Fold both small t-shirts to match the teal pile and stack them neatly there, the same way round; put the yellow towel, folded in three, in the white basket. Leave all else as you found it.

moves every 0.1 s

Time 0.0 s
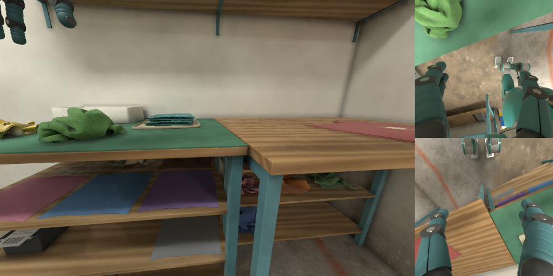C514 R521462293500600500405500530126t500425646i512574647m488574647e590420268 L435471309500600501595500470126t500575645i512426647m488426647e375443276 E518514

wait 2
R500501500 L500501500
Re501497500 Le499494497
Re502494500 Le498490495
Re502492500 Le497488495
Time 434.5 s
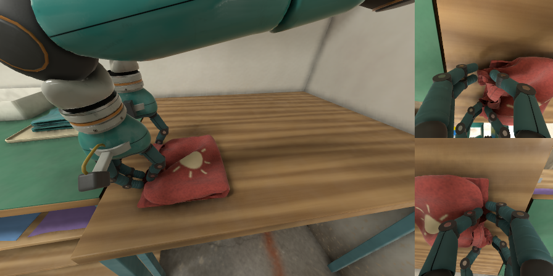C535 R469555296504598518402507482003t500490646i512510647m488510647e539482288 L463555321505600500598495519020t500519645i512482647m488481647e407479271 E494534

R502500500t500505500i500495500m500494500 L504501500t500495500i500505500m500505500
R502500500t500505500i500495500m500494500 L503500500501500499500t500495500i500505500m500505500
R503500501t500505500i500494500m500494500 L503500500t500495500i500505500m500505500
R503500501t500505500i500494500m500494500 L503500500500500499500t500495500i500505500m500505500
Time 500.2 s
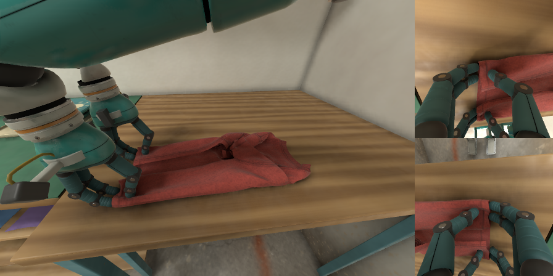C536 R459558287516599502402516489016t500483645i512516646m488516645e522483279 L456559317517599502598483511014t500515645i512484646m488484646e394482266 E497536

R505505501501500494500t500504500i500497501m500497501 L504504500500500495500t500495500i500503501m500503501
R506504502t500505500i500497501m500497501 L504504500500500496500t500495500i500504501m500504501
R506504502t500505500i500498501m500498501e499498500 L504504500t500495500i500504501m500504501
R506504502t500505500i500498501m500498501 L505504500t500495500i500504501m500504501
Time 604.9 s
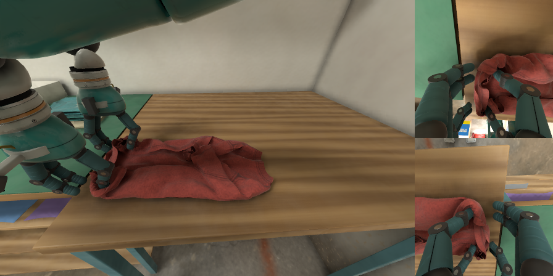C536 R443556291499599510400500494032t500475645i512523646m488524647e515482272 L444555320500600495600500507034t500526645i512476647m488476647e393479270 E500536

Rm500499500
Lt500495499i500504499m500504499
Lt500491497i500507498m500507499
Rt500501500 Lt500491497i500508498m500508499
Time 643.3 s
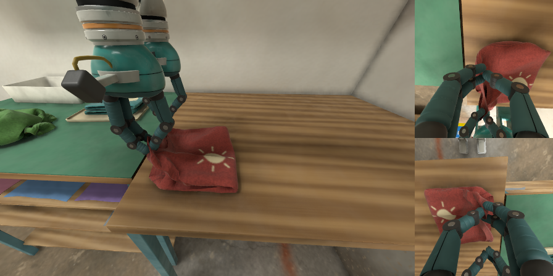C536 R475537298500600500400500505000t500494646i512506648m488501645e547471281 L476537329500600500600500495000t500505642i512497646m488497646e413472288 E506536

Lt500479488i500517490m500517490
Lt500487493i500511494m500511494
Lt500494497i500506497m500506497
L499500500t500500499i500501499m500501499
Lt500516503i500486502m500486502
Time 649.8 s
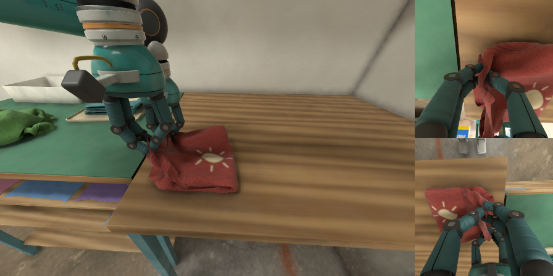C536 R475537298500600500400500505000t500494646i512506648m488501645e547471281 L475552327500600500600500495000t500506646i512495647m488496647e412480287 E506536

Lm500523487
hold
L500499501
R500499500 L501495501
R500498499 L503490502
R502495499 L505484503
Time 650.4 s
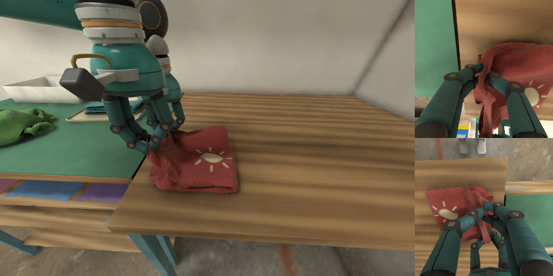C536 R475536298500600500400500505000t500494646i512506648m488501645e547471281 L475550328501600500600499495000t500506646i512495647m488496647e413479287 E506536

R504493499e504493501 L506479503
R506491499e507491502 L509475503
R508489499 L512473503
R510486498 L514473504
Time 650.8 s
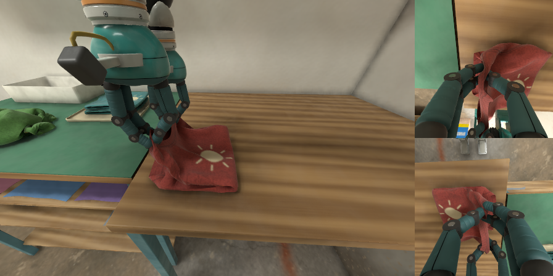C536 R478532298500600500400500505000t500494646i512506648m488501645e550468282 L480539329500600500600500495000t500506646i512495647m488496647e415474289 E506536

R512483498 L516473504
R516480498 L518475502
R520477499 L521476502
R524476498 L523477502
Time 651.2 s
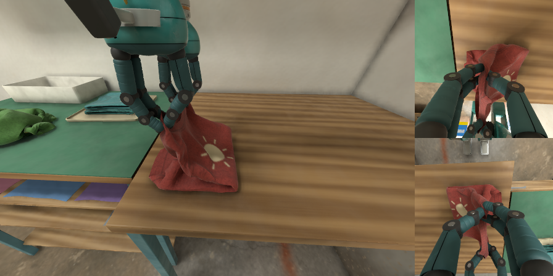C536 R485523297500600500400500505000t500494646i512506648m488501645e557463282 L488528330500600500600500495000t500506646i512495647m488496647e422469291 E506536

R526477498 L525480501
R527481498 L526483500
R528486498 L526487500
R529490499 L527490499
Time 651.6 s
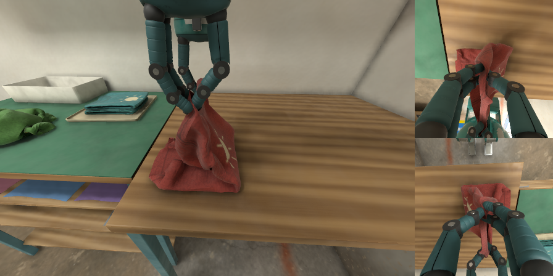C536 R497515296500600500400500505000t500494646i512506648m488501645e569459281 L499521330500600500600500495000t500506646i512495647m488496647e432465293 E506536

R529492499 L528492499
R527494498e525494493 L526494499
R523496498e522494493 L523496499
R518498499 L518497499
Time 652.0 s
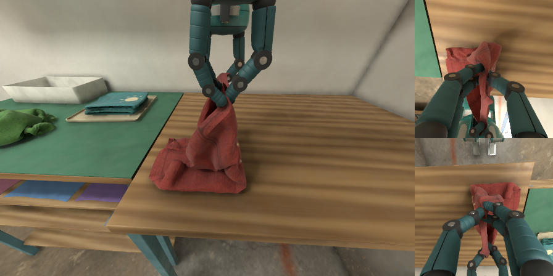C536 R508513296500600501400500505000t500494646i512506648m488501645e580457278 L509519329500600500600500495000t500506646i512495647m488496647e442464293 E506536

R513500500 L512500500
R506500500 L506500501
hold
hold
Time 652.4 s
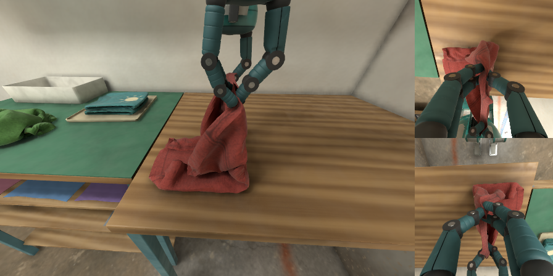C536 R510513295500600500400500504000t500494646i512506648m488501645e583457277 L512519329500600500600500495000t500506646i512495647m488496647e446463293 E506536

hold
hold
R499500500 L499500499 B500499500
R498500499 L497500499 B501498500
R496499498 L496500499 B502496500
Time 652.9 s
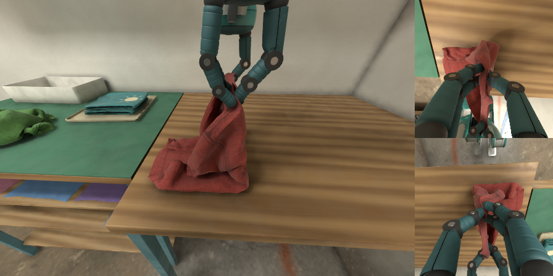C536 R510513295500600500400500505000t500494646i512506648m488501645e582457278 L511519329500600500600500495000t500506646i512495647m488496647e445463293 E506536

R494500498 L494500498 B503494501
R493500498 L493500497 B504492501
R492500497 L492500497 B504491501
R490500496 L491500497 B505490501
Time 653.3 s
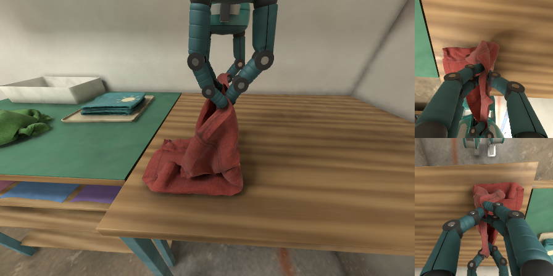C536 R506513294500600500400500505000t500494646i512506648m488501645e579457278 L508519328500600500600500495000t500506646i512495647m488496647e441463293 E506536

R488500495500501500500 L489500496 B505488501
R488500495 L488500495 B506487501
R488500495 L487500495 B506486501
R487500495 L487500495500501501500 B507486501
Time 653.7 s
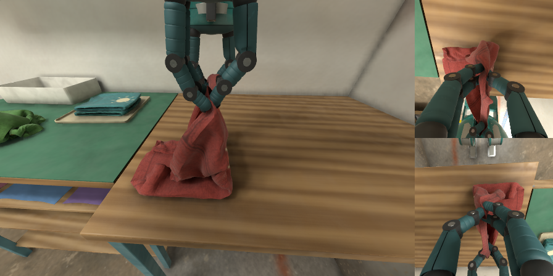C536 R501513292500600500400500505000t500494646i512506648m488501645e574457279 L502519326500600500600500495000t500506646i512495647m488496647e434464293 E506536

R485500495 L486500495 B507486501
R485500495 L486500495 B507485501
R486500495 L486500495 B507485502
R487500494 L487500494 B506485502
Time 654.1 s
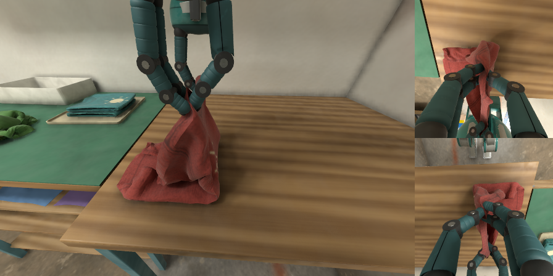C536 R495513290500600500400500505000t500494646i512506648m488501645e568457280 L496519324500600501600500494000t500506646i512495647m488496647e428463292 E506536

R486500495 L487500495 B506486501
R486500495 L487500495 B506487501
R487499495500501500500 L487500496 B506488501
R489500496 L489500496499501500500 B506489501
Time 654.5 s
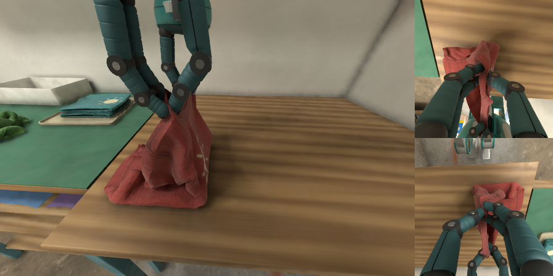C536 R489513288500600500400500506000t500494646i512506648m488501645e563457281 L491519322500600500600500494000t500506646i512495647m488496647e422463291 E506536

R490500496 L491500496 B505490501
R492500497 L492500497 B504491501
R493500497 L492500497 B503492501
R494500498 L494500498 B503494500
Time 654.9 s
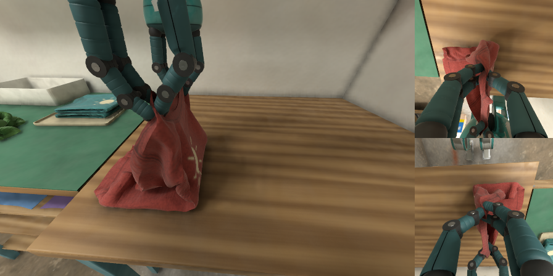C536 R486513286500600500400500506000t500494646i512506648m488501645e560457281 L488519320500600500600500494000t500506646i512495647m488496647e419463291 E506536

R496500499 L496500499 B502496500
L498500500
R499500499
hold
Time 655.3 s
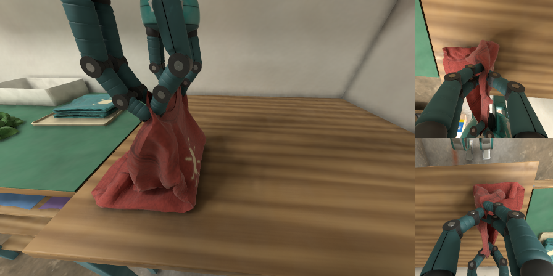C536 R485513286500600500400500506000t500494646i512506648m488501645e559457282 L487519320500600500600500494000t500506646i512495647m488496647e418463290 E506536

hold
hold
hold
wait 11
R504500500 L504500500
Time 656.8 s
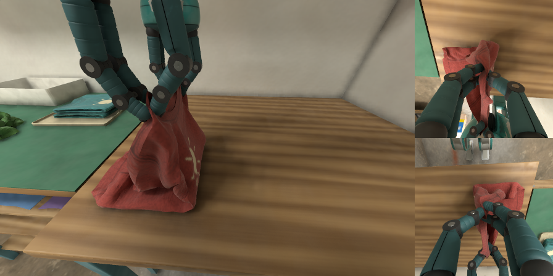C536 R485513286500600500400500506000t500494646i512506648m488501645e559457282 L487519320500600500600500494000t500506646i512495647m488496647e418463290 E506536

R510500499 L509500499
R516501499 L514501499
R520502499 L518502499
R525504498 L522504499
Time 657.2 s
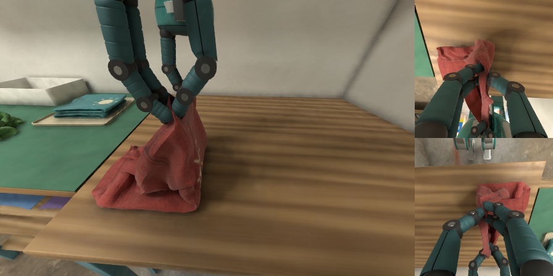C536 R492514286500600500400500506000t500494646i512506648m488501645e565458281 L493520320500600500600500494000t500506646i512495647m488496647e423464292 E506536

R528505498 L525505499
R528506498 L526506499
R528507498 L526507499
R527508498 L524508499
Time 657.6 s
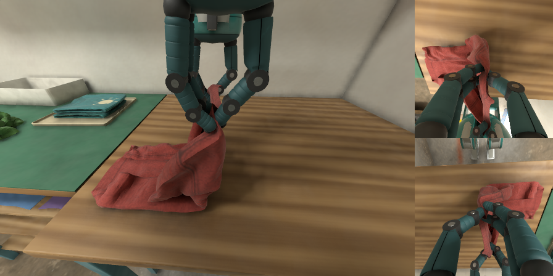C536 R504517285500600500400500506000t500494646i512506648m488501645e577460279 L504522319500600499600500494000t500506646i512495647m488496647e433465293 E506536

R526509498 L523508499
R526512498 L523510499
R526514498 L523512498
R525516498499500500500 L522514498
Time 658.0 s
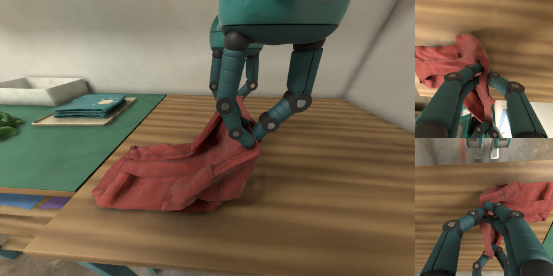C536 R515522284500600500400500506000t500494646i512506648m488501645e588463276 L514527318500600499600500494000t500506646i512495647m488496647e443468293 E506536

R524517498 L521516499
R523519498 L521518499
R522520498 L520518498
R521521499e519507489 L520518498
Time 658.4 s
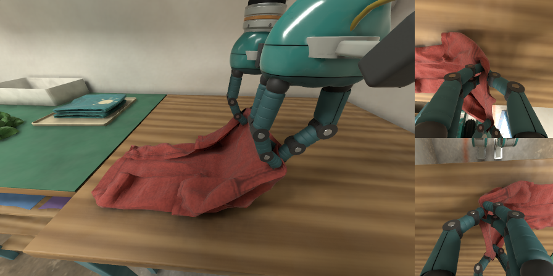C536 R525530284500600500400500506000t500494646i512506648m488501645e598467271 L523534317499600499600500494000t500506646i512495647m488496647e452471292 E506536

R520521499 L519518499
R520521498 L518519499
R520522498 L517519499
R519523498 L517519499
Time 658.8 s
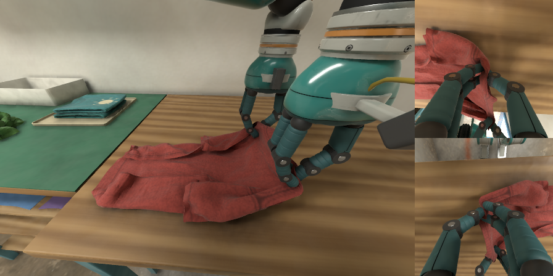C536 R534540283500600500400500506000t500494646i512506648m488501645e605471266 L531543317499600499600500494000t500506646i512495647m488496647e461476290 E506536

R517523499 L517519499
R516525499 L515520499
R514525499 L513520499501500499500
R511523499 L510519499
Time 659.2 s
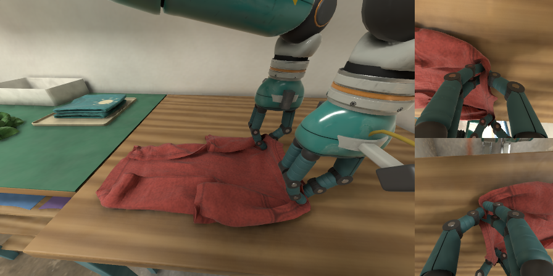C536 R540550283500600500400500506000t500494646i512506648m488501645e610476262 L537551316500600500600500493000t500506646i512495647m488496647e469480286 E506536

R509519499 L508516499
R506515499 L506512499
R504511499 L504508500
R502506499 L501505500
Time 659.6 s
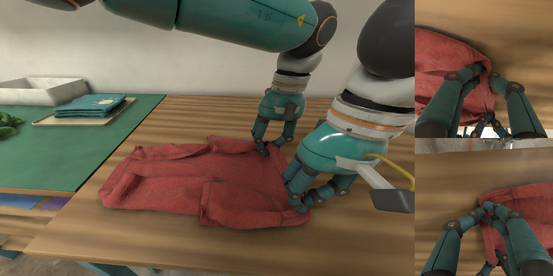C536 R543556282500600500400500506000t500494646i512506648m488501645e611479260 L539556316500600500600500493000t500506646i512495647m488496647e473483284 E506536

L500502500
hold
R500500500
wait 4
R501500500t500525484i500479488m500485491 L501500500t500473483i500521488m500520488
R502500500t500509493i500493495m500499497 L503500500t500489492i500506495m500506495
R503501500t500489499i500511499m500516501 L504500500t500511498i500488499m500487499
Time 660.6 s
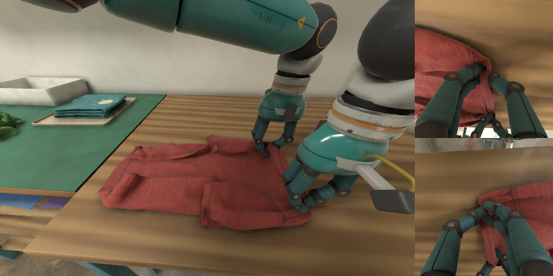C536 R543556283500600500400500506000t500494645i512507647m488501645e612479260 L540556316500600500600500494000t500506646i512494647m488495647e474483283 E506536

R503501499t500480500i500518499m500521501 L504500500t500520500i500481500m500480500
R503500499t500478501i500520500m500526503 L503500500t500523500i500479500m500478500
R503499500i500514500m500517501 L503499500t500515501i500487501m500486501
R503500501t500495500i500505500m500507500 L503499500t500505500i500495500m500495500
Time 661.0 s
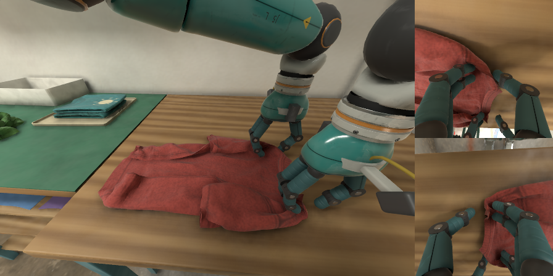C536 R544556282500600500400500506034t500474645i512525646m488525646e613479259 L541556316500600500600500494034t500527645i512476646m488475646e476483283 E506536

R503500500m500501500 L503500500
R503500500 L503500499t500499500
R503500500t500501500 L504500499t500499500
R503500500m500499500 L503500500
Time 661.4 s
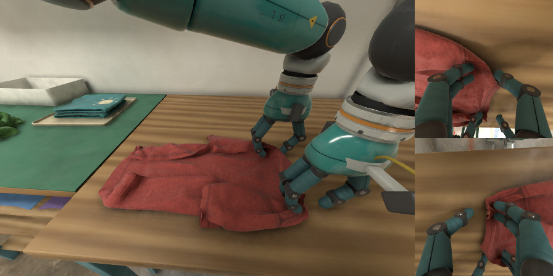C536 R546556282500600500400500506035t500473645i512526646m488526646e613479258 L543556316500600500600500494035t500527645i512475647m488475647e477483282 E506536

R503500500 L503500500
hold
hold
hold
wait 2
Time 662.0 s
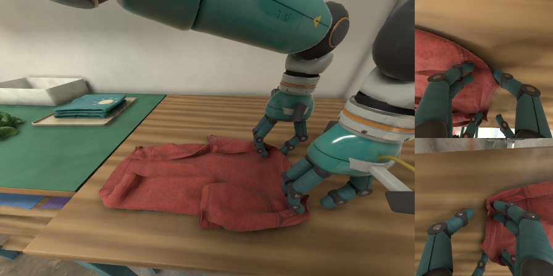C536 R546556282500600500400500506035t500474645i512525646m488525646e614478257 L543556316500600500600500494035t500526645i512475647m488475647e478483281 E506536

R502498500 L502498500
R503496500 L504496500
R504493500 L505493500
R504491499 L504492500
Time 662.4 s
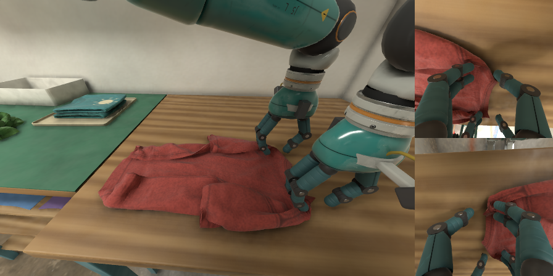C536 R548554282500600500400500506035t500474645i512525646m488525646e615477257 L545554316500600500600500494035t500526645i512475647m488475647e480482280 E506536

R503488500 L503489500
R501486500 L501486500
R499485500 L499484500
R498485500 L498485500
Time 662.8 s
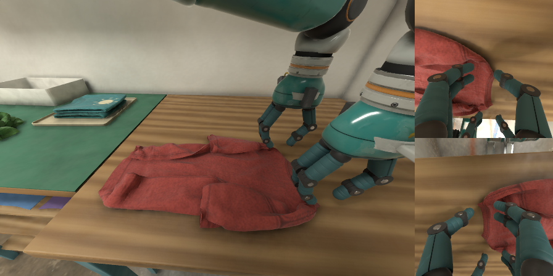C536 R548548282500600500400500506035t500474645i512525646m488525646e616474256 L545548316500600500600500494035t500526645i512475647m488475647e479479282 E506536

R498486501 L498486500
R498488500 L497487500
R497491500 L497490500
R497493500 L498493500
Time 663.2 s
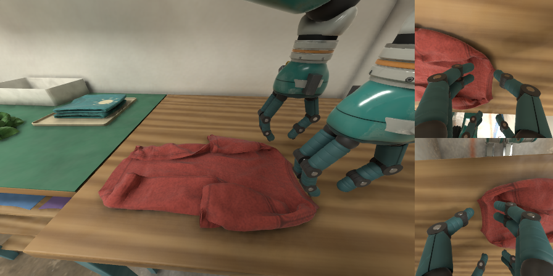C536 R547543282500600500400500506035t500474645i512525646m488525646e616471257 L544543316500600500600500494035t500526645i512475647m488475647e477476283 E506536

hold
R500499500
Re500496500
L500500500
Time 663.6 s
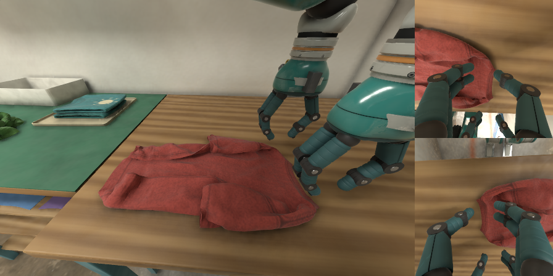C536 R547543282500600500400500506035t500474645i512525646m488525646e615470257 L544543316500600500600500494035t500526645i512475647m488475647e477476284 E506536

hold
R499500500 L499501500
R497499500 L494499500
R494497499 L488496499
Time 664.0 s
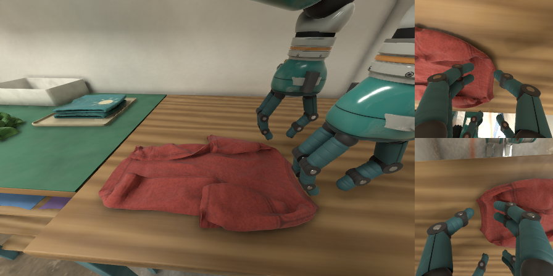C536 R546543282500600500400500506035t500474645i512525646m488525646e615470257 L542542316500600500600500494035t500526645i512475647m488475647e475476284 E506536

R490496499 L480495499
R487494498 L473494498
R484494497 L466492497
R481493497 L462491496
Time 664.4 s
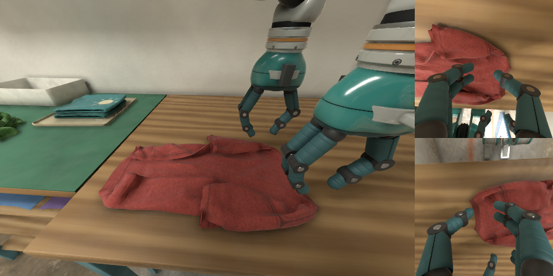C536 R540540281500600500400500506035t500474645i512525646m488525646e612470261 L530539315500600501600500494035t500526645i512475647m488475647e461474290 E506536

R480494497 L461493495
R480495498 L461494494
R480496498 L462495494e459501504
R480497498 L461497493
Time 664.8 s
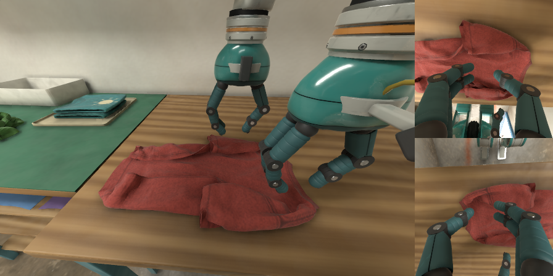C536 R531538280500600500400500506035t500474645i512525646m488525646e605470266 L514537312501600501600499494035t500526645i512475647m488475647e443473293 E506536

R480499499 L461499492499500501500
R479499499 L461499492
R479500498 L462500491
R479500499 L462501490
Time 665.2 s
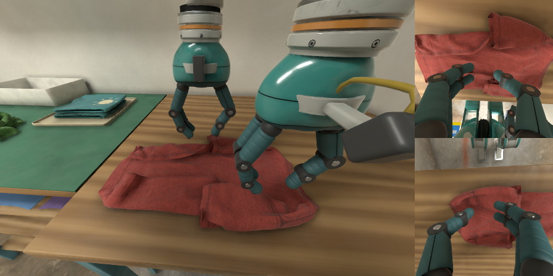C536 R522538279500600500400500506035t500474645i512525646m488525646e597472271 L497537308500600500600500494035t500526645i512475647m488475647e426473292 E506536

R479501499 L462502489
R478501499 L462503487
R478502499 L463503486
R478502499 L463504486
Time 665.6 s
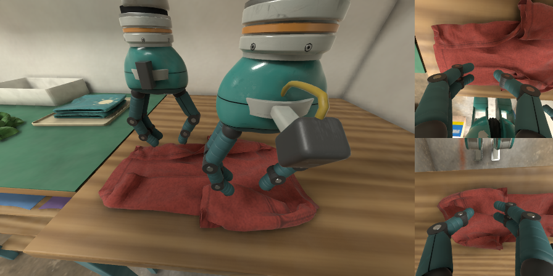C536 R513538279500600500400500506035t500474645i512525646m488525646e588473275 L481538303500600500600500494035t500526645i512475647m488475647e410472287 E506536

R478502500 L463505485
R478503500 L463506484
R480503500e481500506 L467506485
R484503500 L473505487
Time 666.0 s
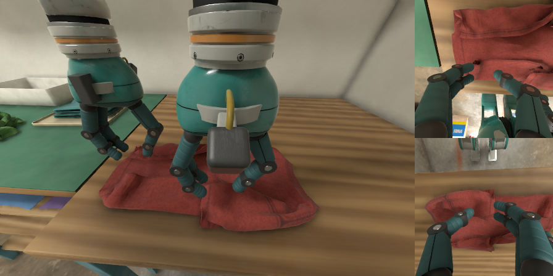C536 R504539279500600500400500506035t500474645i512525646m488525646e579475278 L466540297500600500600500493035t500526645i512475647m488475647e395472279 E506536

R488503500 L480504490
R491502500 L486504493
R495501500 L493502497
hold
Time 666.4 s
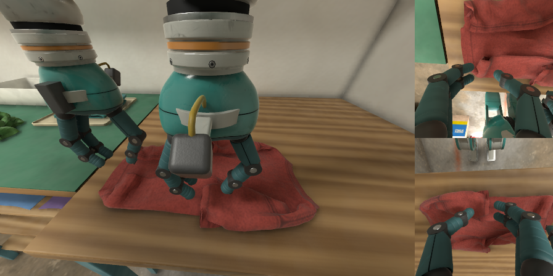C536 R501540279500600500400500506035t500474645i512525646m488525646e575475279 L461541294500600500600500493035t500526645i512475647m488475647e389471275 E506536

hold
hold
R499503499501500500500t500502500i500499500m500499500 L500502499t500502500i500498500m500498500
R498506498502500499500t500508498i500495499m500495499 L499504499
R497510496504500498500t500502500i500499500m500498500 L498507498
